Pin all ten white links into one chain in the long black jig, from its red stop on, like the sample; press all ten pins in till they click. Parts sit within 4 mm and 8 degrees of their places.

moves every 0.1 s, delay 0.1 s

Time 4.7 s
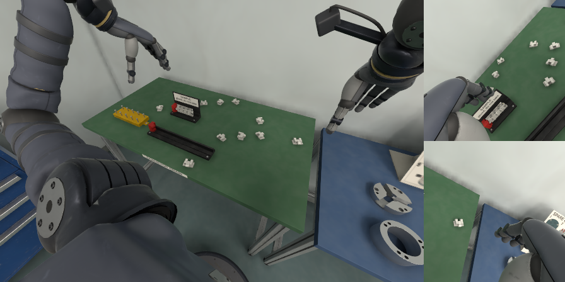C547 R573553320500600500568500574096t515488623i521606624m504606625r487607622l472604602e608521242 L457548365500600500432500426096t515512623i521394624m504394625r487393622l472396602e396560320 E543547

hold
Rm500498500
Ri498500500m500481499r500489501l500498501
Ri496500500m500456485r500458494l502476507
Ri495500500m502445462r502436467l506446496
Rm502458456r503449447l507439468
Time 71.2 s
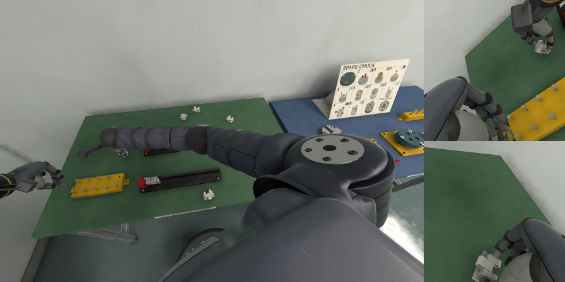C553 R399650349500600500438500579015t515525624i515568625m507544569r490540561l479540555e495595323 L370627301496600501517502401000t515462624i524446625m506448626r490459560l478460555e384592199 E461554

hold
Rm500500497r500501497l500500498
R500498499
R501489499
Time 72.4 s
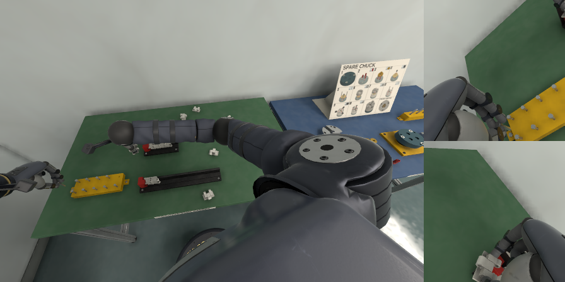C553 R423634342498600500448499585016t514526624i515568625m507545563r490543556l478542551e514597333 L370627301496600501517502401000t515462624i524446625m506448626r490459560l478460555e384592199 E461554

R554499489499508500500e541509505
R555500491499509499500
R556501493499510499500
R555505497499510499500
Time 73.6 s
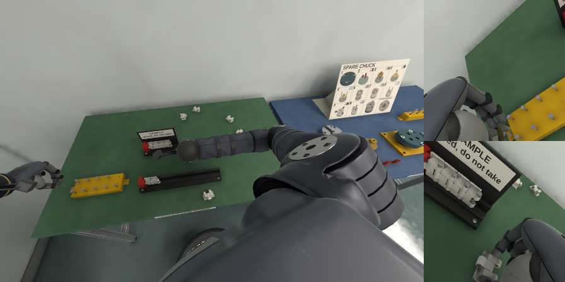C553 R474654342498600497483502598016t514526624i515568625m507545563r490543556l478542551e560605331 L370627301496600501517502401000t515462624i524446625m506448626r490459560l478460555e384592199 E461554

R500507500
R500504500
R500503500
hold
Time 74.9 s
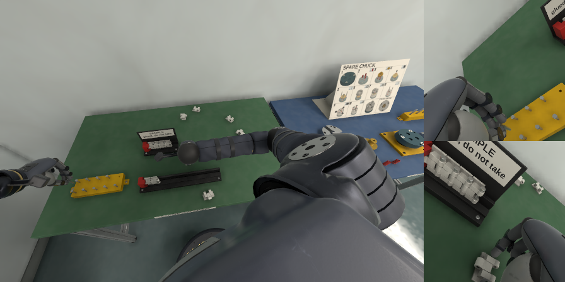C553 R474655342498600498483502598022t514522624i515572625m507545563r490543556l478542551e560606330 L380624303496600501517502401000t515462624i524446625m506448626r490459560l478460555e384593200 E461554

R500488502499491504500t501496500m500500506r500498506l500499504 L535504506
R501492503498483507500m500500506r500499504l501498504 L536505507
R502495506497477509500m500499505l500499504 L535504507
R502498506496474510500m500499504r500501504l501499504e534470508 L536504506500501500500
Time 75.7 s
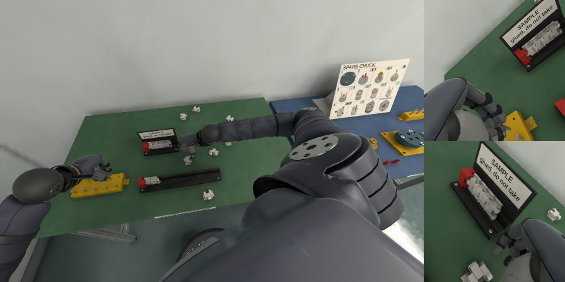C553 R474651345483597481431502572028t515516624i515577625m507543573r490541565l479539559e578589335 L410628309495600501516502401000t515462624i524446625m506448626r490459560l478460555e391602210 E461554

R501500507493478507500r500499501 L528504505
R500500507493480505500 L526504504
R499500507493481504500e492496506 L525503504501500500500
R499500506493481504500e490506502 L524503504
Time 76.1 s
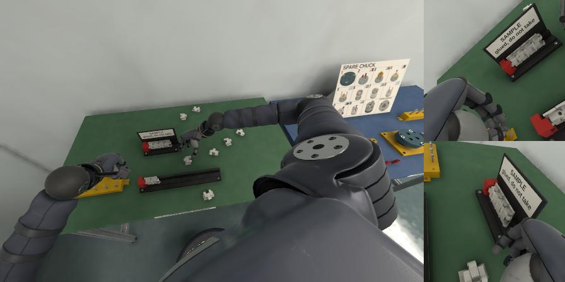C553 R474651347484593466412501547028t515516624i515577625m507543574r490540566l478539560e579581339 L422630311495600501516502401000t515462624i524446625m506448626r490459560l478460555e396606215 E461554

R499500506492479504500 L525503505
R498500507490475504500 L527503505
R497500506490474503500 L525504505
R497501505491476502500 L521504504
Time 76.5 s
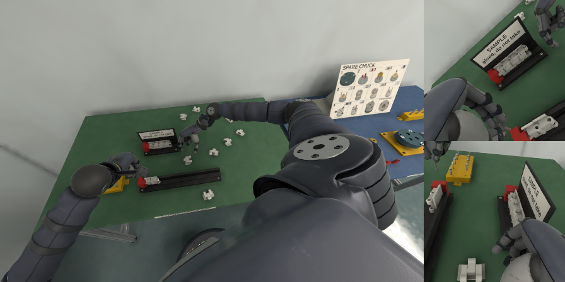C553 R474651350493586450401500515028t515516624i515577625m507543574r490540566l478539560e572585341 L433631313495600502516503401000t515462624i524446625m506448626r490459560l478460555e401610221 E461554

R498503502492481501500 L516504503
R499507498495487500500 L513504502
R500507497497493500500 L508502501
R501504498 L504500500
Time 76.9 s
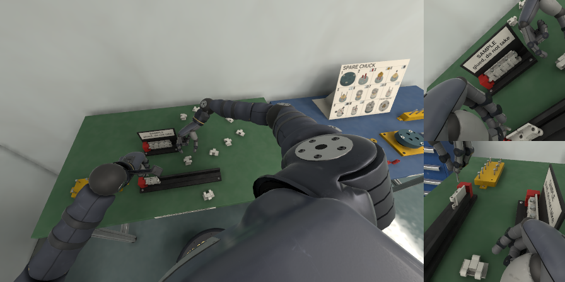C553 R474653350505581442400499490028t515516624i515577625m507543574r490540566l478539560e559591342 L440633314495600502516502401000t515462624i524446625m506448626r490459560l478460555e406612224 E461554

hold
hold
hold
R499504497501498500500t500505500i501495500 L500504497
R499508494501496500500 L501508495
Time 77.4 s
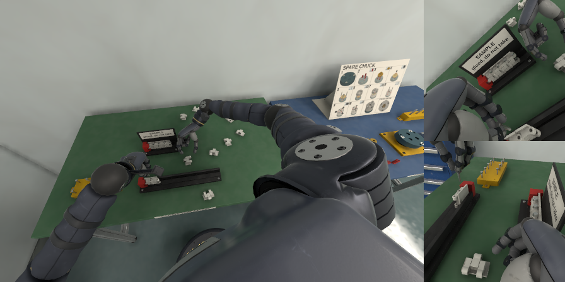C553 R474653350505581441401499490028t515516624i515577625m507543574r490540566l478539560e557591342 L440633314495600502516503401000t515462624i524446625m506448626r490459560l478460555e406613225 E461554

R500510492i500495500 L501510494
R500510493500499499500t500504500i500495500 L500509495
R501508494i500495500 L499508497
R501505496t500503500i500495500 L499506499
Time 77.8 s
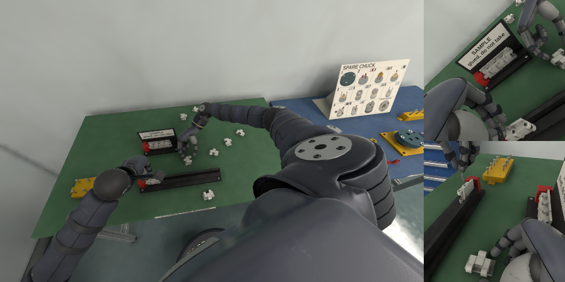C553 R474657347508581442401500486021t515521624i515571625m507543574r490540566l478539560e556593341 L441637312495600502516503401000t515462624i524446625m506448626r490459560l478460555e406614221 E461554

Rt500504500i500495500 L499505500
Rt500504500i500495500 L499504500
Rt500504500i500495500 L499503500
Rt500499500i500494500 L499502500
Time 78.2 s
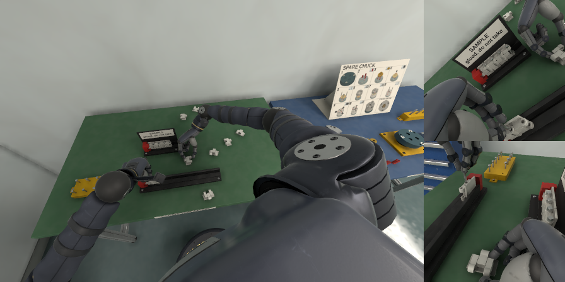C553 R474658346508581442401500486014t515525624i515565626m507543574r490540566l478539560e556594341 L440639312495600502516502401000t515462624i524446625m506448626r490459560l478460555e406614220 E461554

Ri501493500 L499502501
Ri501493500
Rt500502500i500497499 L500502500
Rt500509499i500495498m500500499l501500499 L500502500
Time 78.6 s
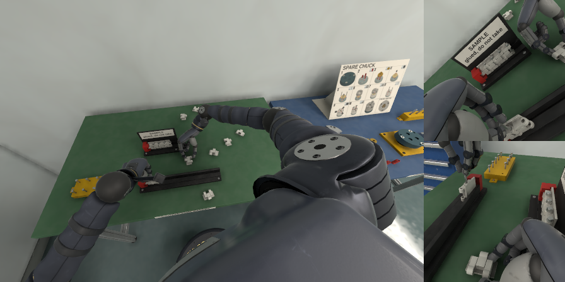C553 R474658346508581442401500486014t515523625i516561626m507543574r490540566l478539560e556594341 L440640312495600502516503401000t515462624i524446625m506448626r490459560l478460555e406614220 E461554

Rt501514497i501491496m500500497r500500497l501500497 L500503500
Rt501515496i502488496 L500502500
Rt501514497m500500497r500500497
Rt500508498i501491497m500500497r500500497l501501497
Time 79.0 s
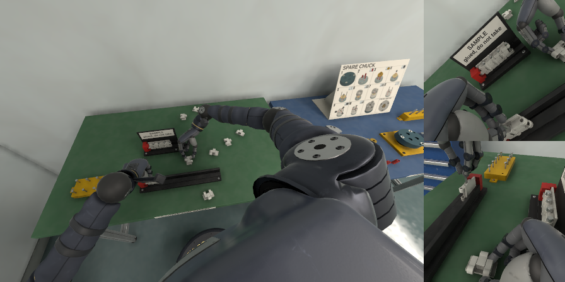C553 R474658346508581442401500486011t515526624i516560626m507543572r490540564l479539557e556594341 L440641312495600502516503401000t515462624i524446625m506448626r490459560l478460555e407615220 E461554

Rt500507499i501492498m500500497
Rt500508498i501491497m500500497r500500497
R500500500t501506499i501494499m500500497r500500497l500500498 L500501500
R500497500m500500497r500501498l500501498
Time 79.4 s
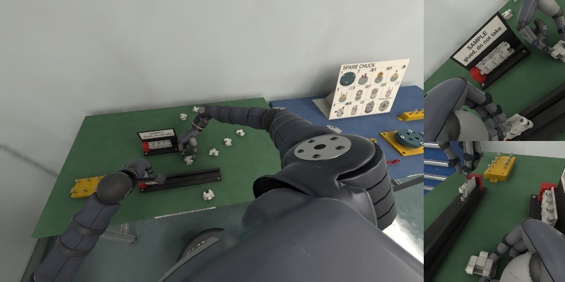C553 R474658346508581442401500486012t515525624i516560626m507544568r490540560l479540554e556594341 L440641312495600502516503401000t515462624i524446625m506448626r490459560l478460555e407615220 E461554

R500492501m500501498 L500502500
R499483501i501494498r499502500l500501500 L500502500
R499478500m500500501l500500501 L500502500e498498500
R500485499 L500501500e497498501
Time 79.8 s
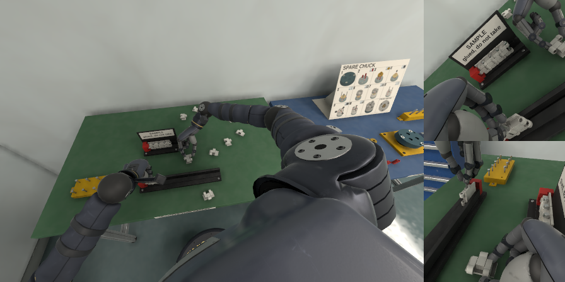C553 R474653346508581442401500486012t515525624i516561626m507545566r490541559l479541553e557592341 L440642312495600502516502401000t515462624i524446625m506448626r490459560l478460555e407615219 E461554

hold
hold
R500500500499500501500
hold
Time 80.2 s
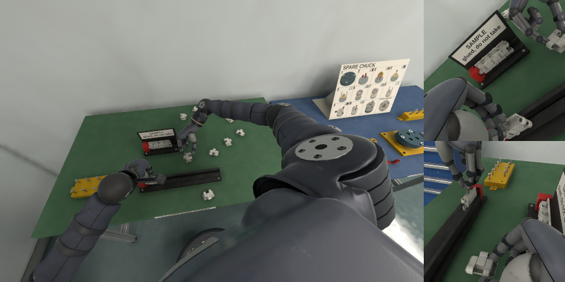C553 R474651346508581442401500486012t515525624i516561626m507544567r490542559l478541554e559591342 L440642312495600502516503401000t515462624i524446625m506448626r490459560l478460555e406614219 E461554

hold
L500501500t500497499i499503499
Lt500499500i500501500m500501500
Lt500501500i500499500m500499500
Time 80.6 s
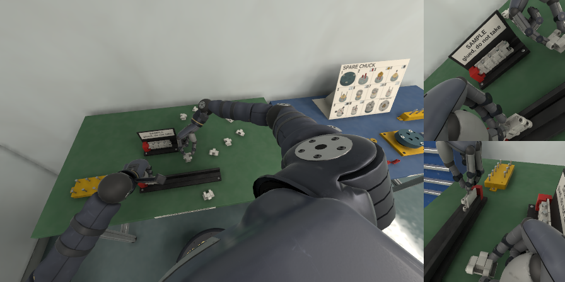C553 R474651346507581442401499486012t515525624i516561626m507544567r490542559l478541554e559591342 L440642312495600502516503401000t515462624i524446625m506448626r490459560l478460555e406614219 E461554

Lt500502500i500498500m500497500
L500495500t500503500i500496500m500496500
L501490499t500504500i500495500m500495500
L503489496t500511500i500488500m500486500r500500502l500500502
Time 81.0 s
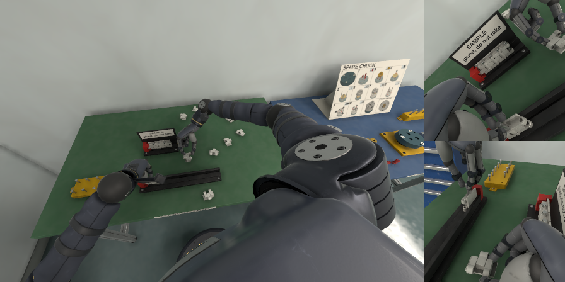C553 R474651346507581442401499486012t515525624i516561626m507544567r490542559l478541554e559591342 L440641312495600502516503401006t515465624i524443626m506445626r490459560l478460555e406614220 E461554

L505493492t500508500i500490500r500501504l501501503
L506496490m500491500r500501505
L506499490499500500500i500498500r500501503l501501502
L504503493r500500502l500500502
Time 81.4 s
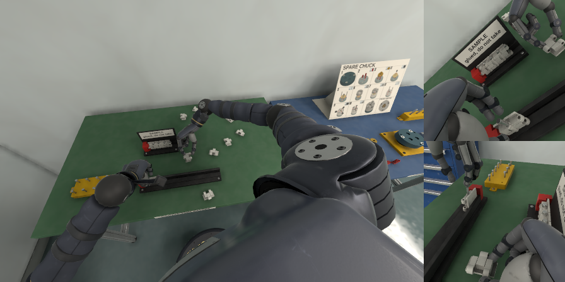C553 R474651346507581442401499486012t515525624i516561626m507544567r490542559l478541554e559591342 L442638309495600502516503401026t515473624i524432626m506433625r490460564l479461557e406614219 E461554

R500498500501500500500 L502506497
R499491499503500500500 L500507500
R499484497505500500500e510488504 L500508500
R497483491511499502500e515485504 L500510499
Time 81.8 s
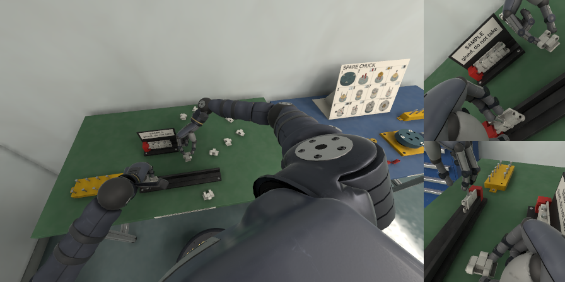C553 R474648346507582444401499486012t515525624i516561626m507544567r490542559l478541554e560590342 L443640308495600502516502401026t515474625i524432626m506434624r490460566l479461559e406615218 E461554

R495484486516499503500 L499511499
R494487481520499503500 L499510500
R494489480522500504500 L499512499m500496502
R493492478522500505500 L500513499
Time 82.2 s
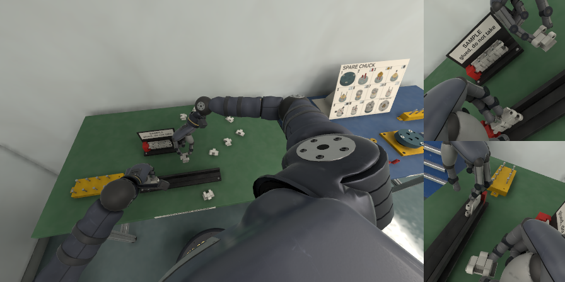C553 R472643340505594467401499484012t516525624i516561626m507544567r490542559l478541554e567584344 L443643309495600502516503401024t515474625i524432626m506437622r490460566l479461559e407616217 E461554

R492494478522499505500 L499513498m500492505
R492497478523499505500 L499514498m500491506
R492498479523499505500 Lm501489507
R492499479523499505500 L499504499m501490506
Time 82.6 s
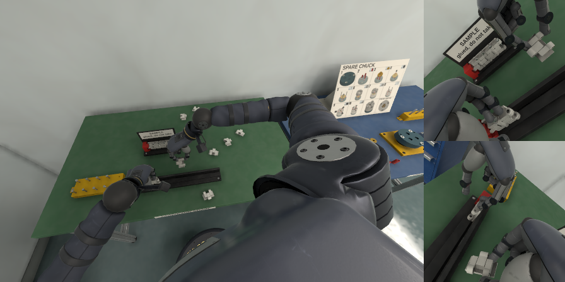C553 R468641332498600500402498483012t516525624i516561626m507544567r490542559l478541554e571581343 L443645308495600502516503401025t515474625i524432626m506435624r490460566l479461559e407616216 E461554

R493500479523499505500 L499497499m501490505
R493501479524499505500i501493498 L499491500
R492501480524499505500 L498485501m500493502
R492500480524499505500t500508499i501492498m500500499 L492484501m500502499
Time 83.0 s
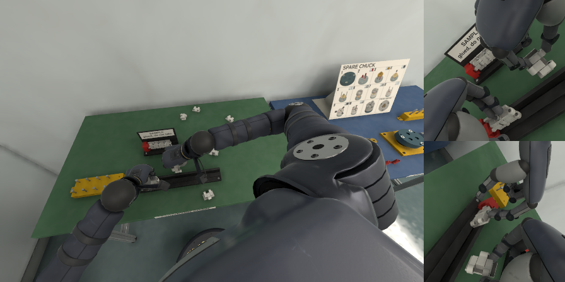C553 R465640323490594533402497480012t516525624i516561626m507544567r490542559l478541554e569588340 L443642308495600501516502401030t515474625i524432626m507426629r490460566l479461559e407616216 E461554

R493500479524500505500t500509498i501491497m500500498r500501499l500500499 L483488500m500506497
R493501478524500506500t500510498i501490497r500501498l500501498 L467495499
R493501479523499506500t501511497i502489496m500501498 L452501500
R493503481522499505500t501512497i502488496m500501498r500501498e486526480 L443506500m499502499e476482479
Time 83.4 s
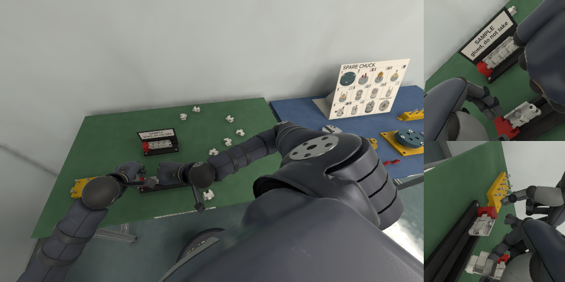C553 R462640315483576563403496478011t515526624i515560626m507544565r490543558l478541552e563602333 L432638308495600501516502401027t515474625i524432626m507431626r490460566l479461559e403613215 E461554

R493506484521499505500t501510498i502490497l500500499e486523481 L443507500e478481480
R493509488519499505500t500509498i501491497e490518483 L447507500
R495512493515499504500t500505499i501494499 L456508500
R498514499510500503500m499499501r500499501l501500501 L472511500
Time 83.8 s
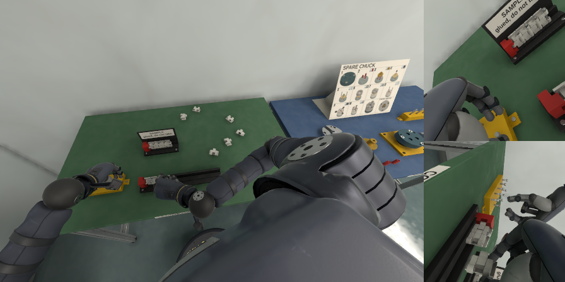C553 R459642310477554581403496476012t516526624i516560626m507545564r490543556l478541551e559612325 L409642308496600501516502401026t515474625i524432626m506433625r490460566l479461559e394605207 E461554

R499513503505500501500m499499502r500499502l501499502 L487513500
R500508503m500499503 L497510500
hold
hold
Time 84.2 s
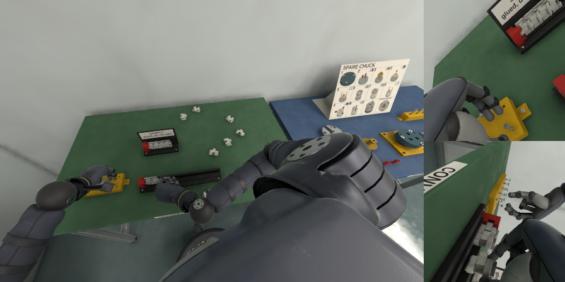C553 R458646311477548585403496475012t516526624i516561626m506544566r490542558l478540553e558614322 L404646308496600501516502401026t515474625i524432626m506433625r490460566l479461559e393604205 E461554

R500500500
R500500501501500500500
R500501503504498502500 L500500500
R500502504506497503500
R500502505504497502500
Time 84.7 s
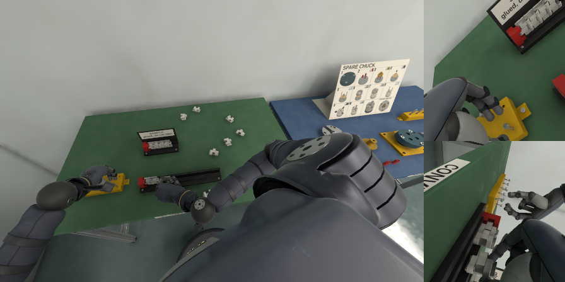C553 R458647312474544586404495473012t516526624i516561626m507544566r490542558l478540553e559614322 L404646308495600501516502401026t515474625i524432626m506433625r490460566l479461559e393605205 E461554

R499501506
R499502505
R499504502
R500505501499500500500
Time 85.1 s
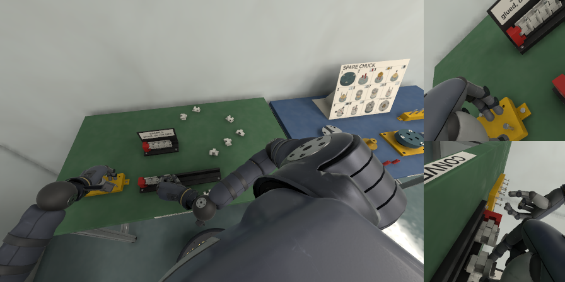C553 R458647314472542586404495471012t516526624i516561626m507544566r490542558l478540553e560612323 L404646308495600501516502401026t515474625i524432626m506433625r490460566l479461559e393605205 E461554

R500504500498500500500
R500503501496500499500
R500502501495500499500
hold
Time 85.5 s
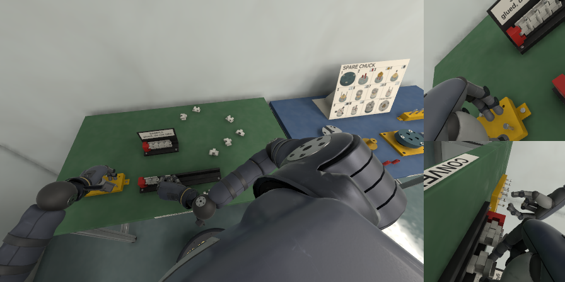C553 R458649314472546584404495472012t516526624i516561626m507544566r490542558l478540553e560612323 L404646308495600501516502401026t515474625i524432626m506433625r490460566l479461559e393605205 E461554

R500501500
hold
hold
Rt500504499i500495498r500500501l500500501 L500504500t500496500i500505500m500504500
R500500499t500501500i500498500l500500501 L500508500t500495500i500506500m500505500
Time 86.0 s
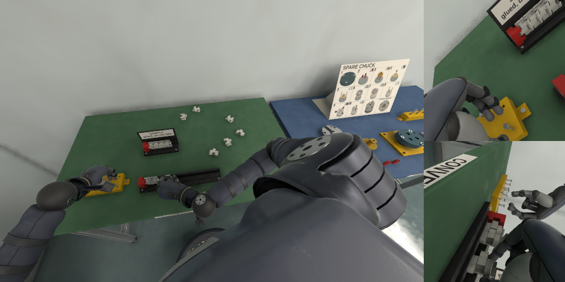C553 R458649314472547584404494472012t515526624i516561626m507544566r490542558l478540553e560612324 L404646308495600501516502401026t515474625i524432626m506433625r490460566l479461559e393605205 E461554

Rt500499500i500501500r500500499l500500499 L501511500t500495500i500506500
R501500499499499499500t500498500i500502500r500500499l500500499 L501511500t500495500i500506500m500505500
R501500500497494497500t500497500i500503500 L500508500t500495500i500506500m500505500
R502500500494488495500t501496500i500504500 L500504500t500495500i500506500m500505500
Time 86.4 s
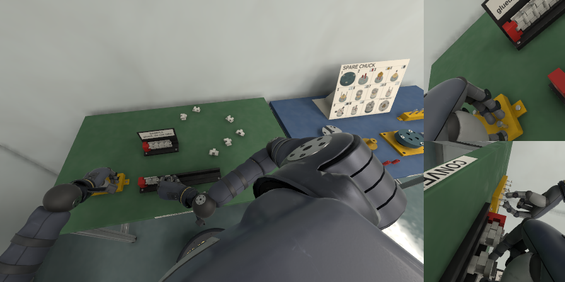C553 R458649314472548583405495470015t515524624i515563626m507544567r490542558l478540553e560612324 L404650308495600501516502401013t515467625i524440626m506439625r490460566l479461559e394606205 E461554

R503503500493486494500t500492500i500514499m500500502r500500502l501499503 L500502500t500495500i500507500m500505500
R503507500493485494500t500495500i500514498m500501504r500500504l501499504e507476521 Lt500495500i500507500m500505500
R503509499492485494500t500499500i501511498l500499503 Lt500495500m500505500
R502508500493486494500t500502500m499500505r500498505l500500502 L500500500t500499500m501503500
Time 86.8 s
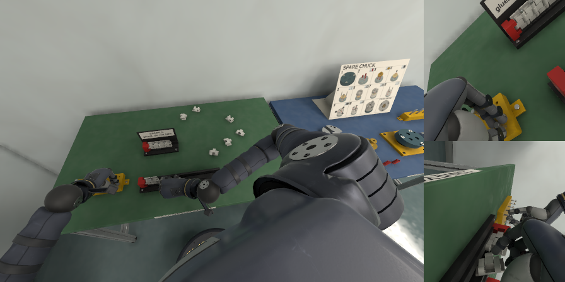C553 R458652313460559570413499451028t515517624i515577625m507544569r490542561l479539556e564603331 L404651308495600501516502401002t515463625i525447626m506445626r490460566l479461559e394606204 E461554

R496504500495491496500i500498500l500500502 Lt500495498i499504499m500502499
R490502500i499495501m500499503r500499503 Lt500493497m500502498r500500497l500499498
R487500499l501500502 Lt500491498i499504499m500504498l501500497
R487500499r500500501 L500499500t501492498i499504499m500505498r500500497l501500497
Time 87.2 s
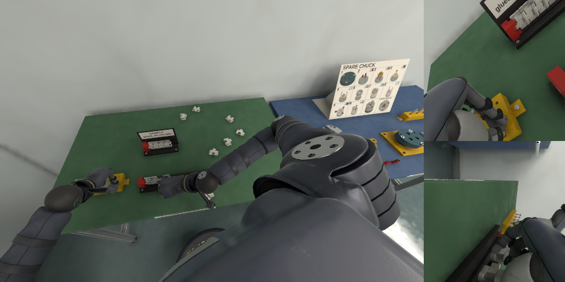C553 R456654312456565562418500442025t516520624i515576625m506544574r490540565l478539558e563598336 L404651308495600501516502401000t515461624i524449626m506445626r490460564l478461558e394606204 E461554

R487499499 L500496500r500500497l501500498
R487499499i500499500l500500501 L500492500l500499498
R490500499 L500487500
R493500500t498499500 L500482500r500499498l500499498
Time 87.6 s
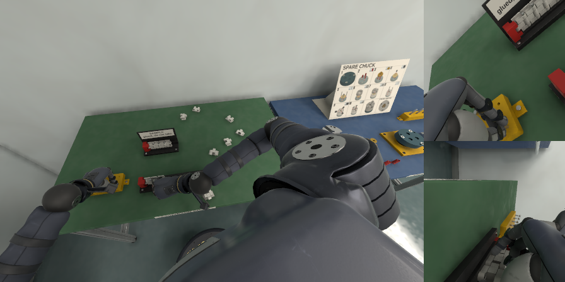C553 R451653311456565562418500442024t516520624i515575626m507544574r490540566l479539559e558600336 L404649308495600501516502401000t515461625i524451625m507446626r490460561l479460555e394606204 E461554

R495500500 L500478500
L500477500
R502500502 L500485501
R507498502t497501500
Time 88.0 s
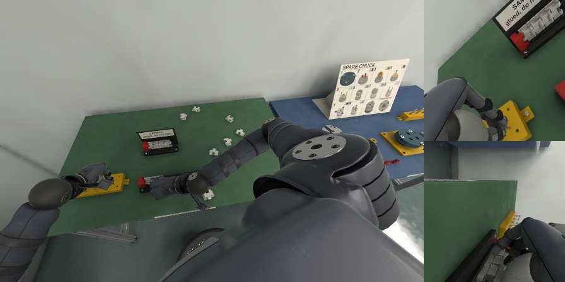C553 R450653311456565562418500443025t516518624i515574626m507544574r490540566l478539560e555601336 L404640308495600501516502401000t515461625i524451625m507446626r490459559l479459553e392603206 E461554

R512492500
R514486497t497499501
R510489496t499500500 Li499501500
Rt501500500
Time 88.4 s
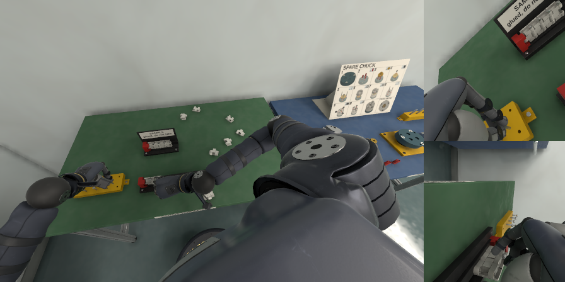C553 R454649310456565562418500442025t513519625i515574626m507544574r490540566l478539560e560599336 L404639308495600501516502401000t515461625i524451625m507446626r490459559l479459553e391603206 E461554

hold
hold
Rt501500500
R501498500t500496500i500503500
